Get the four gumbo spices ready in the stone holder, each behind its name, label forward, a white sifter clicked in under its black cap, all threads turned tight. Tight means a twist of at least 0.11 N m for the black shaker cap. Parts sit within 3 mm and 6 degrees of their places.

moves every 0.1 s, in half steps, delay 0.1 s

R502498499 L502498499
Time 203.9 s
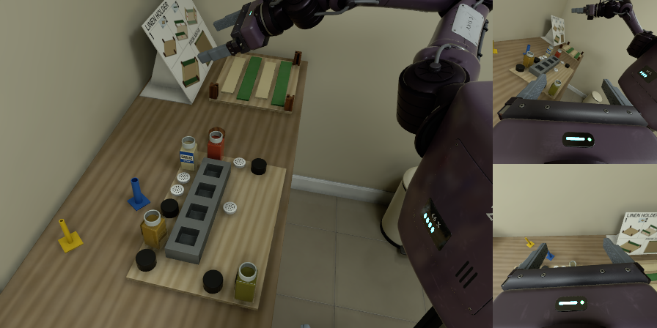C544 R487598444417551524520487597110e617567447 L514622300501516599590456506110e585625210

R502492499 L502494499
R504478498e498482501 L504480498e498482501
R504462498e498464501 L504462498e500464500
R504452500e496456502 L504452498e498456501
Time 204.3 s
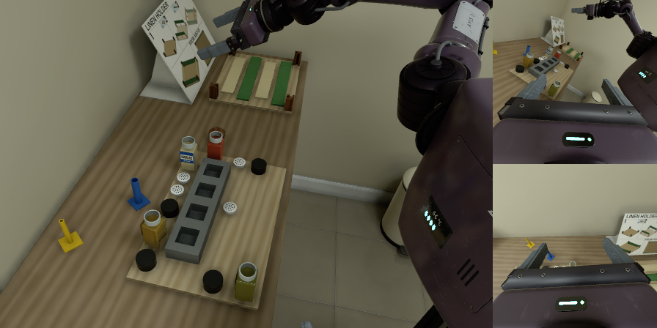C544 R487594444417551524520487597110e616566447 L514618300501516599590456506110e585624210

R504452500e496456502 L504452498e497456499
R502456499e496458502 L502458499e498458501
R502470499e498460501 L502470499e501462502
R501486497
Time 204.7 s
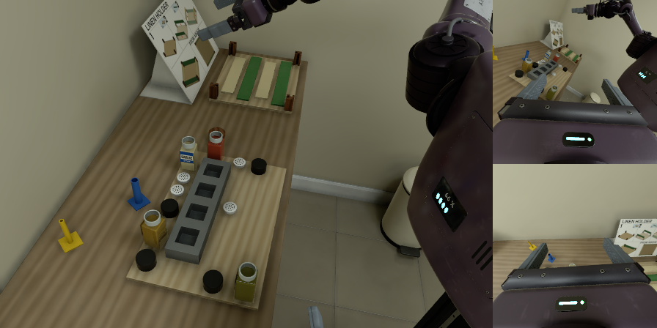C544 R487585444417551524520487597110e616556447 L514609300501516599590456506110e585614210

hold
hold
hold
hold
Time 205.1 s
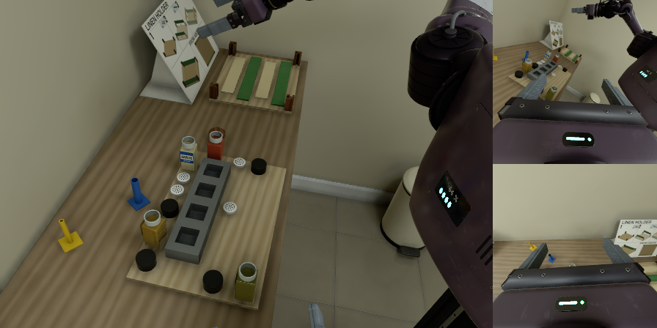C544 R487584444417551524520487597110e616554447 L514608300501516599590456506110e585611210

R495528478498500496460
R483560457495502493460
R477580442492504486460
R475586437489506481500
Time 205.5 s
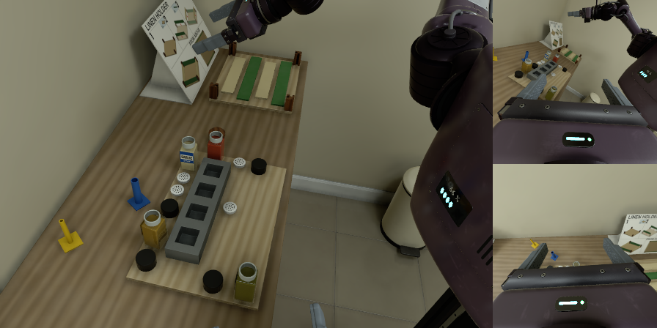C544 R484593438420555523521489597104e612553449 L514608300501516599590456506110e585611210

R476588434489506479461
R477588433489506479500
R478586435489506479500
R478586435489506479500
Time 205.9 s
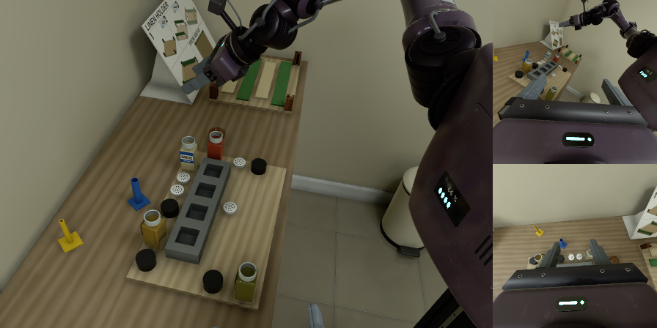C544 R478613424431569521523494597058e587556456 L513608300501516599590456506110e585611210

R479586433489508479500
R479586431489508479500
R477584432489508481500e393576464
R479584431490508478500
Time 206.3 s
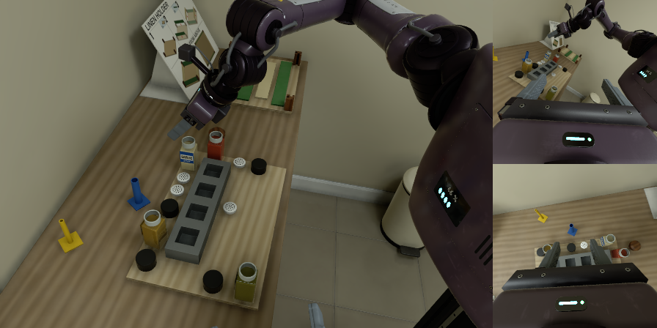C544 R473632409444581518528498596058e561573455 L514608300501516599590456506110e585611210

R479582431490508478500e408554449
R480584430490508478500e419536448
R479582431491508480500e421518443
R479580433492508482500e426508441
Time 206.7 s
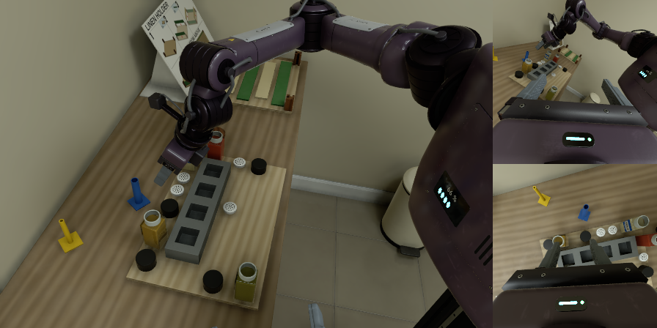C544 R467651394460590515534500594058e541584444 L514608300501516599590456506110e585611210

R482566444494504487500e442504447
R488550457497502493500e458502459
R495530478
R499510494
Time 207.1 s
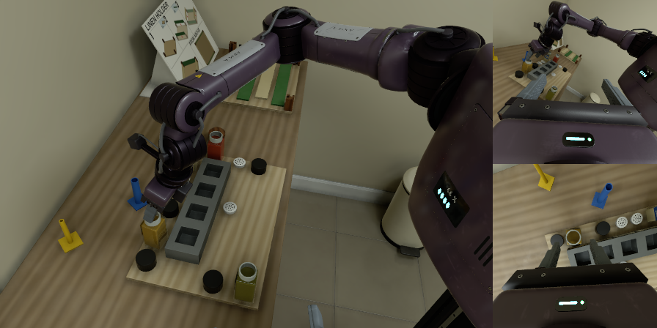C544 R463665383469594513537500593058e529585433 L513608300501516599590456506110e586611210

hold
R502498499
hold
hold
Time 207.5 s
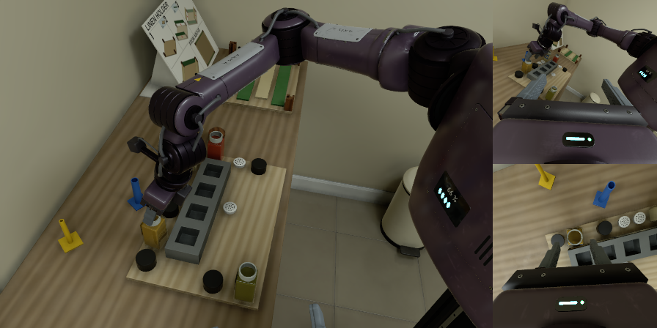C544 R463666383468594513537500593058e528586432 L514608300501516599590456506110e586611210

hold
hold
R504496500
R505496502
hold
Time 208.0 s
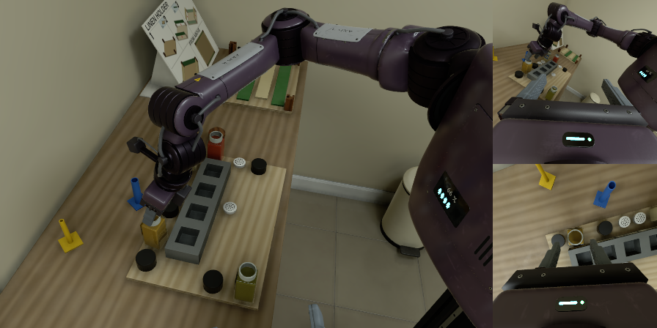C544 R463666383468594513537500593058e528586432 L514608300501516599590456506110e586611210

hold
hold
R491538504
R480574509499502498500
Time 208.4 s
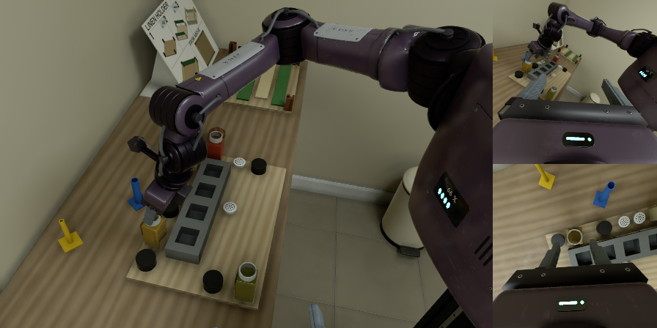C544 R463666383468594513537500593058e528586433 L514608300501516599590456506110e586611210

R479576511
R482558510
R492536506
R497514503
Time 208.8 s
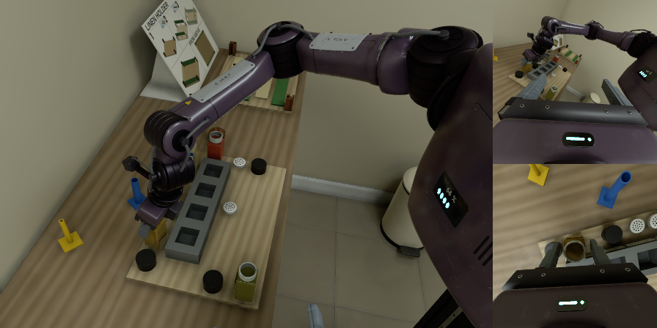C544 R458682385470594513538500592058e527591429 L513608300501516599590456506110e585611210

hold
hold
hold
hold
R502498499500500500460
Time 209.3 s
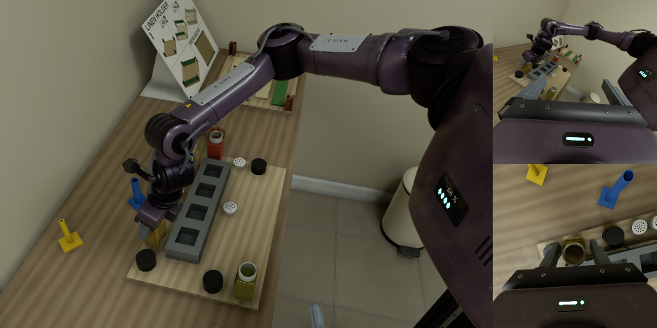C544 R458683385469594513538500592058e527592429 L514608300501516599590456506110e586611210

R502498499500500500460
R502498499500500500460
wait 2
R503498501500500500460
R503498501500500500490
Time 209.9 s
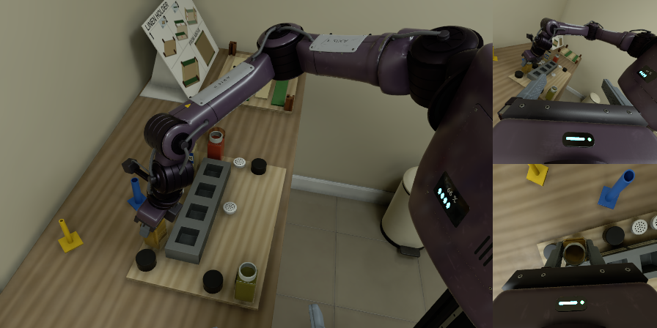C544 R458683385469594513538500592044e527592429 L514608300501516599590456506110e586611210

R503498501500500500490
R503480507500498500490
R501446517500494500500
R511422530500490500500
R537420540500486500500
